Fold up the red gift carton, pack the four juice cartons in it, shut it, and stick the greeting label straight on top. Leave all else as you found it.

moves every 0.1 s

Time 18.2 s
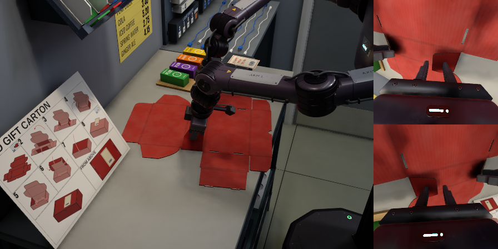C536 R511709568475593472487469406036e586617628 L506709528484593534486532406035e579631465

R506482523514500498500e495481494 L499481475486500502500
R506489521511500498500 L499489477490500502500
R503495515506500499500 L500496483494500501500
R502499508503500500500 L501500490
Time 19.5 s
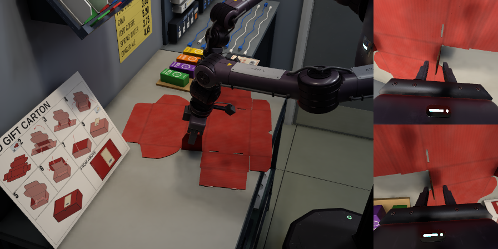C536 R513706579477596483486480403036e588612630 L504706517483596523486521403035e578626461

hold
hold
hold
R504489497500500500540 L505478499499504500540
R507479495501500499540 L511460498498509501540
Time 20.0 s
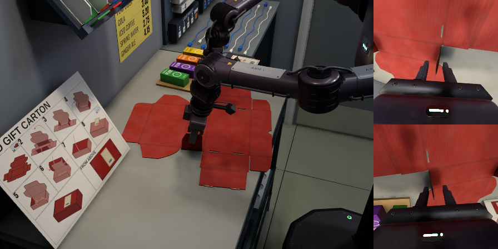C536 R514704579477596483486479403036e589611630 L505702517483596523484521404035e578624460

R508475494502500499540 L522469496495519503540
R509478493503500498540 L531488494492529503540e502485486
R514487490504500497540e494491492 L533498495491533503540e500481489
R518496486505500496540e491491488 L533501495491533503540e501483490
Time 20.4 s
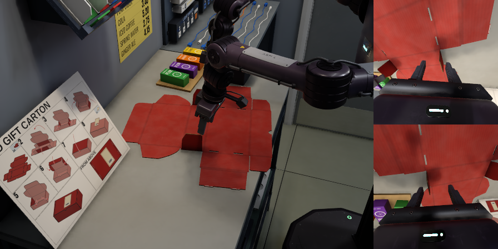C536 R518696576480597487485484402071e588607629 L516694515487597519447509416058e579616452

R520499485506499496529 L534501495491533504540e503489491
R521501485506499495500 L535501495491533504538e503488490
R520503485505500495500 L534500495492533503500e502482496
R520508485505500495500 L533501495491533503500e502481498
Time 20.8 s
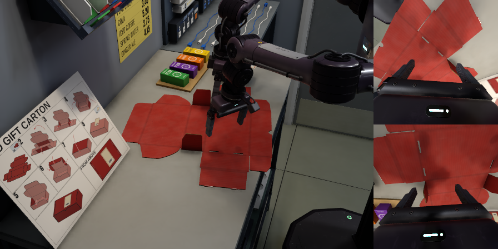C536 R526696569487599495485493401100e584605624 L531695514489599511412496453110e581609447

R519512486505499494500 L533502495491533504500e502485499
R516513488504499494500 L533502496491532504500
R510517493502500495500 L536506497492529507500
R505521498500500496500 L539513498494524511500
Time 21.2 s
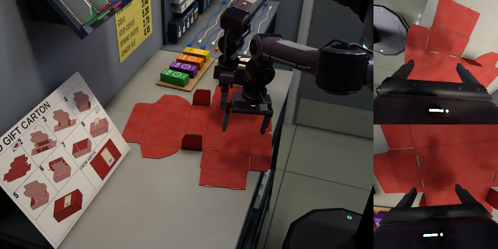C536 R533703565495600501486500401100e580607617 L546697512485599504401485501110e582604445

R502523500500500497500 L538522501497513516500
R501522499500500497500 L534525505501504518500
R501514499 L521516504502500512500e498517500
L507504501e499509500
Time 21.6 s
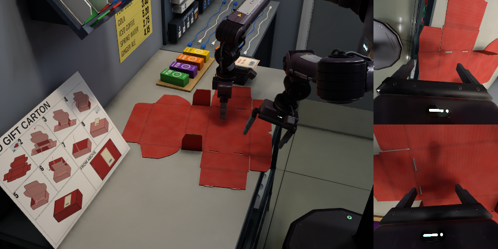C536 R533712565500600501486501401100e578612615 L559706513463593505408463513110e582609443

L501500500
hold
hold
hold
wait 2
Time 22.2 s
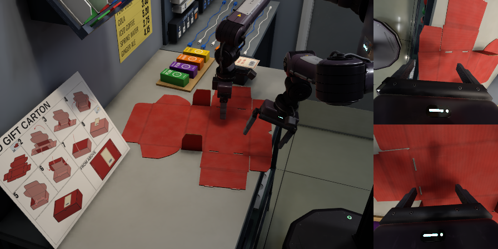C536 R533712564500600501486501401100e578612615 L559706513463593505408463513110e582609443

hold
R501510501 L498510500
R501520501 L496521500
R502522500 L495524501
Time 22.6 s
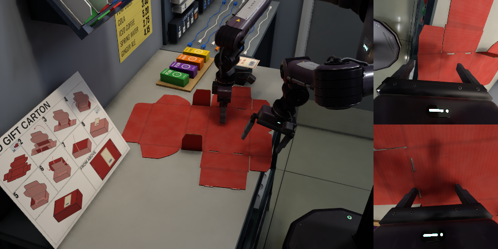C536 R533717565500600501486501401100e578615614 L558711514463593505408463513110e581612444

R501517500 L495521501
R502511500500500500500 L496512500
L495503500
L493497501
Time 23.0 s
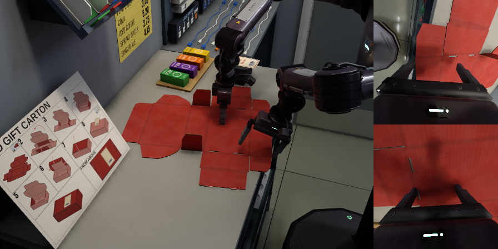C536 R533718565499600500486500401099e577616614 L556716514463593505408463513110e581616445

L493494501
L495491501
L495488500500500501500
L495486501501500503500e499491499
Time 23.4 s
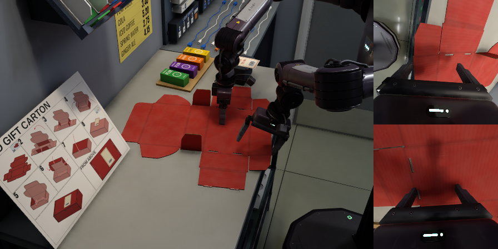C536 R533718565499600500485500401099e577616613 L554713514463593505408463514110e581614445

L494485502501500504500e501489499
L492483502
R503512501 L491482503
L489483503501499499500
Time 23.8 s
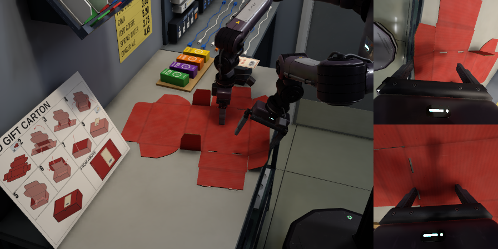C536 R533718565499600500484500401099e577616613 L552706514461592505409461514110e581610444

L488485504500499497500
L486489504500499495500
L484493504500500492500
L479495504499499490500
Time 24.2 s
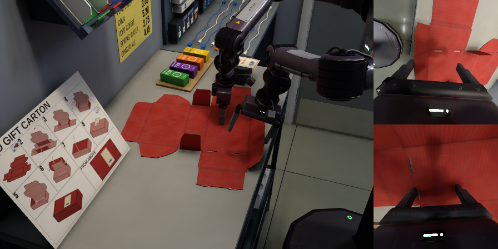C536 R533718565499600500484500401099e577616613 L547703515472596504405472514110e581608446

L475496504498499488500
L473498505499500488500
L472501505499499491500
L471505505499499495500
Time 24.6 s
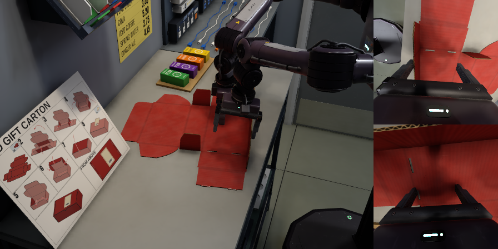C536 R533718565499600500484500401099e577616613 L536702517489599501402489514110e579609455

L471509504500500498500
L474515504
L477520503
L482524502
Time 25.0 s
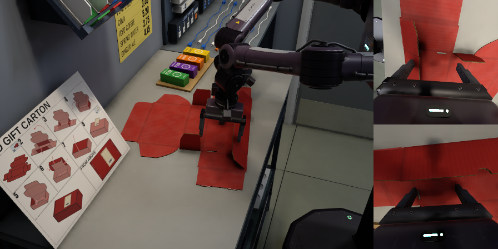C536 R533718565499600500484500401099e577616613 L526708519492600502401492514110e577613465

L486525501
L490522500
hold
hold
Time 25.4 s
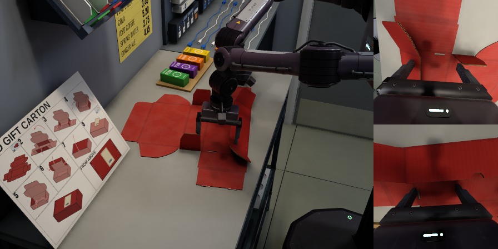C536 R533718565499600500484500401099e577616613 L524711519495600501401495514110e577616470

hold
hold
hold
hold
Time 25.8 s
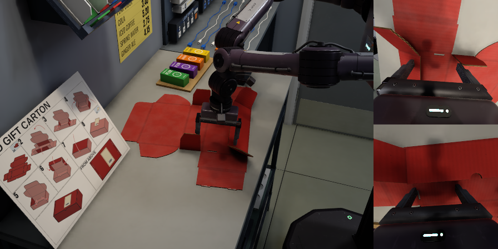C536 R533718565499600500484500401099e577616613 L524711519495600501401494514110e577617471

hold
hold
hold
hold
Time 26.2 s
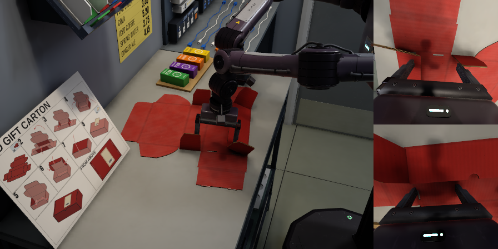C536 R533718565499600500484500401099e577616613 L523712519493600501401493514110e577617470

hold
hold
hold
hold
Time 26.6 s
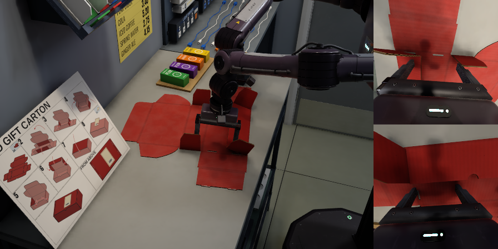C536 R533718565499600500484500401099e577616613 L523713519492600502401492514110e577617469

hold
hold
hold
hold
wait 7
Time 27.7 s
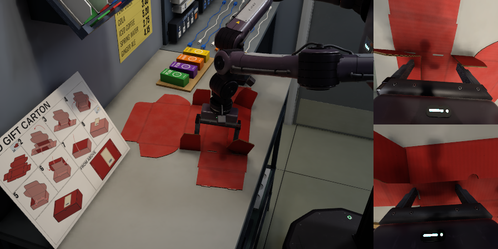C536 R533718565499600500484500401099e577616613 L523713519492600502401492514110e577617469

L500505499
L506493498e499490489
Re498502497 L513481497
L522477496500500501500
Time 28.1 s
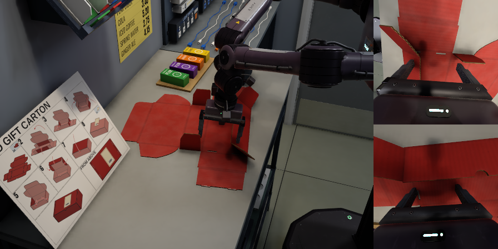C536 R533718565500600500484500401099e577616613 L527707518491600501401491514110e577613465

L529480495499500499500
L534491495499500496500
L535500495499500495500
L522502497500500496500
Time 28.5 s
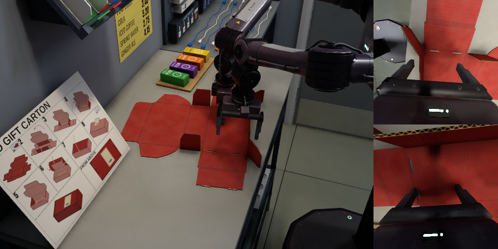C536 R533718565499600500484500401099e577615613 L541704516496600500401496514110e578610457

L507501499500500498500
hold
hold
hold
hold
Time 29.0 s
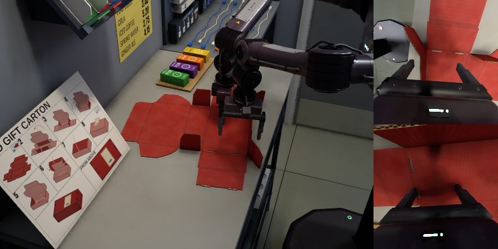C536 R533718565499600500484500401099e577615613 L542704516497600500401497514110e578610456

L500501500
hold
L499501500
hold
hold
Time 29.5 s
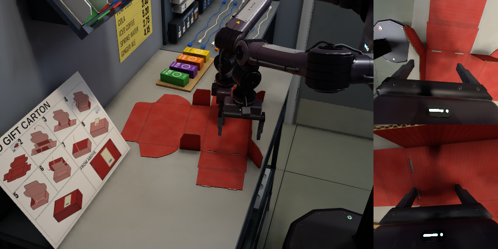C536 R533718565499600500484500401099e577615613 L541704516497600500401497514110e578610456

hold
L508484496500500501460e503482494
L517472491500500502460e507471482
L529481483500501503460e509482472
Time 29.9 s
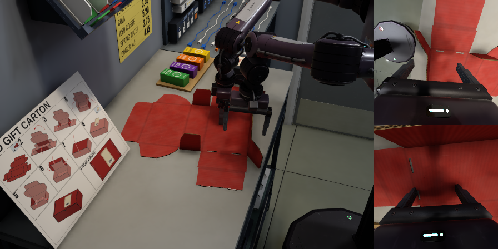C536 R533718565499600500484500401099e577615613 L547697513494600501401494515109e580603452

L538498478501501504500e511495464
L542505476501501504460
L541508477501501504471
L532519482500500503500
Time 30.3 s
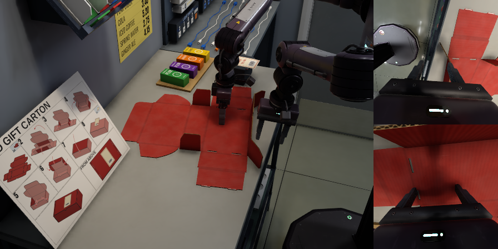C536 R533718565499600500484500401099e577615613 L565700503487599502402487516060e585602436

L522530488500500502500
L511530494
L503526498
L500524501
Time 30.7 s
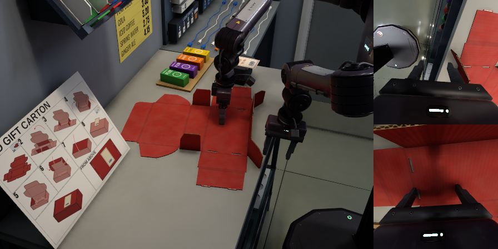C536 R533718565499600500484500401099e577615613 L569712501486599502402486516060e586610434

L498522499
L487513489
L474504481
L466500485
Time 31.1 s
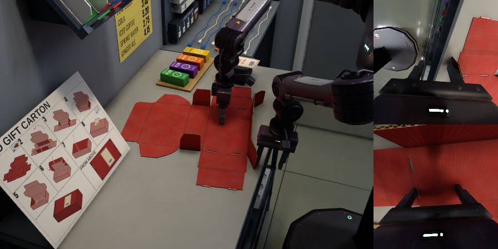C536 R533718565499600500484500401099e577615613 L561717495486599502402486516060e587613432

L463499495
L464497509500500498500
L469495520499500497500
L479491529498500494500
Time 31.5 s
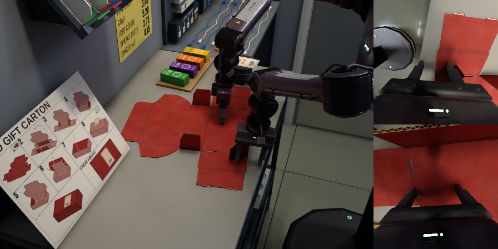C536 R533718565499600500484500401099e577615613 L547716500491600501402491516060e583613439

L490488534498500492500e486492542
L502489537499500493500e489492538
L510492535499500495470e493499532
L510497525e496501520
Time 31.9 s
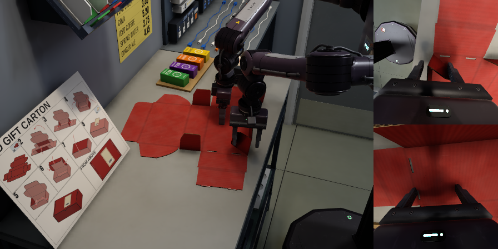C536 R533718565499600500484500401099e577615613 L548712516500600499401500516060e578611455

L507500515
L504499511
L504500509
L503500506
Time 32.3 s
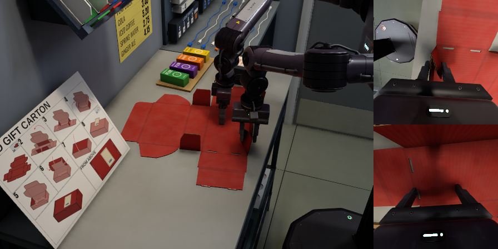C536 R533718565499600500484500401099e577615613 L550711520500600499401500516030e578612459

hold
hold
L500501500500500500470
hold
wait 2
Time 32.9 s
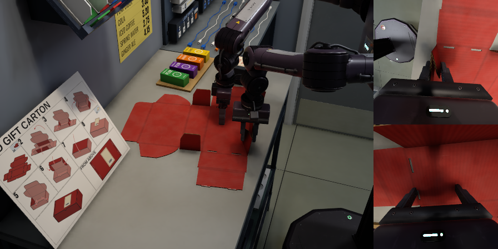C536 R533718565499600500484500401099e577615613 L550711521500600499401500516018e578612460

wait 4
L501500499500501499538
hold
hold
hold
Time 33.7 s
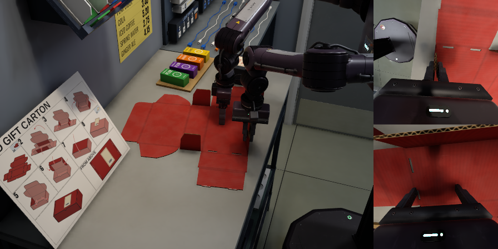C536 R533718565500600500484500401099e577615613 L549711521500600499401500516011e578612460

hold
hold
hold
hold
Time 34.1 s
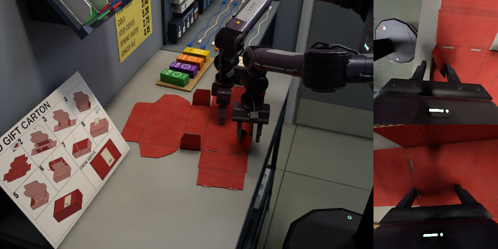C536 R533718565499600500484500401099e577615613 L550711520500600499401500516048e578612460

L498500500
L489500498
L482500494
L485500486
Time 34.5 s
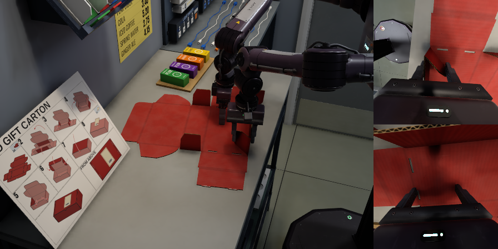C536 R533718565500600500484500401099e577615613 L545711519500600500401500516048e578612461

L492500479
L497500477
L499500477
L500500478
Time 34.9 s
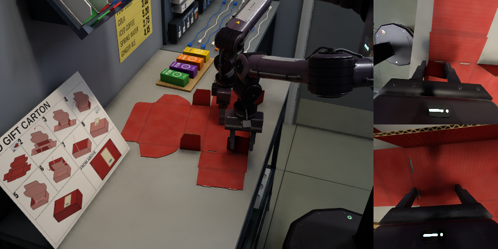C536 R533718565499600500484500401099e577615613 L543711509500600500401500516048e579611453

L502500480
L502500487
hold
hold
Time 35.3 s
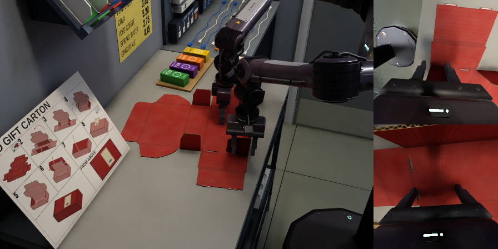C536 R533718565499600500484500401099e577615613 L544711504500600500401500516048e580611448

hold
hold
R503490501500498499461 L499488501e500491502
R504468501 L499476502500500500536e501486501
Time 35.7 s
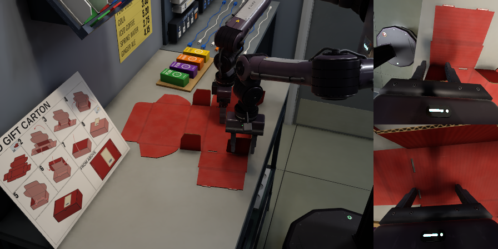C536 R533715565501600500485500401100e577614613 L543708504500600499401501516048e580609448

R504451500500496501500 L500473505e501486502
R512450501501492501500 L501477509e500489506
R523465504502482501500 L499483516
R533483507503472501500 L495490522
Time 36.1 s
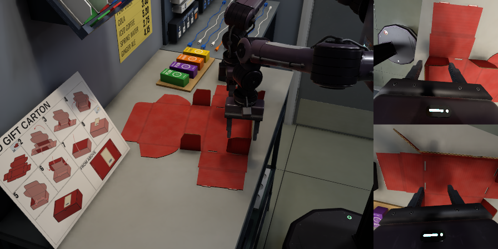C536 R540697566498600502506502400060e582604620 L542699510500600500401500516074e580604451

R536493508503467502500 L492494526
R536496507503466502500 L492497527
R537497507503466501500e513494515 L493499526
R538497506503466501500e514494515 L494501525
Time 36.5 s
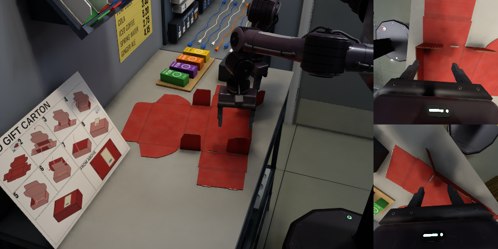C536 R556696570494600504556507417060e589601628 L538698522501600499401501516084e578605463

R538497506503466502500e515496515 L494506523
R537496506503467502500 L495512521
R537496506503467501500 L496517516
R536499505503467501500 L498521509
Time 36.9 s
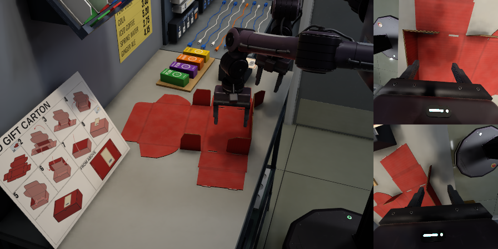C536 R572694573488599504589512457060e596600636 L536704531501600499401501516084e578609475

R532508504502471502500 L499525503
R527516503502477501500 L501525499
R516512501502487500500 L501515499
hold
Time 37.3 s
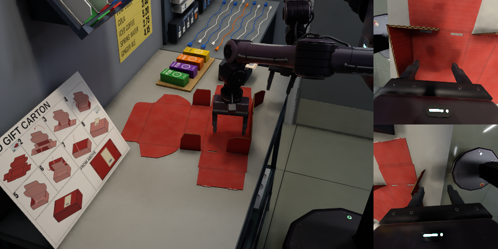C536 R581699574486599503598514484060e600604640 L535712532500600499401500516084e578615477

R501500499500499500500
Re500497499
hold
L502500499
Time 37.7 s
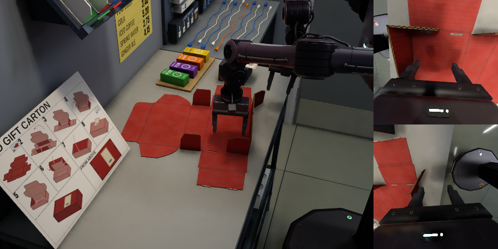C536 R581699574486599502598514485060e600603640 L535712532500600499401500516084e578615477

hold
hold
L502499498
hold
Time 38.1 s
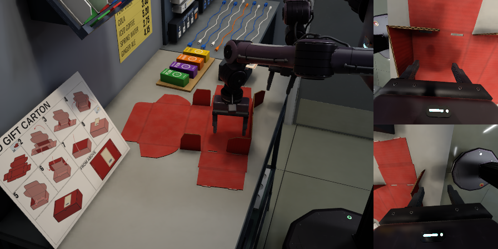C536 R581699574486599502598514484060e600603640 L535713531500600499401500516084e578615477

R501499499 L502498498
hold
hold
hold
R502516499 L503510499
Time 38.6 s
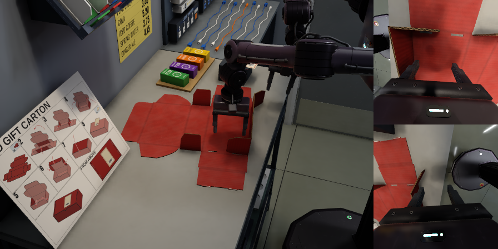C536 R581699574486599502598514484060e600603640 L535712531500600499401500516084e578615477

R502533499 L504520499
R502539499e492525497 L503521500
R501536501e498531502 L501517499
R494522514e515522513 L502512499
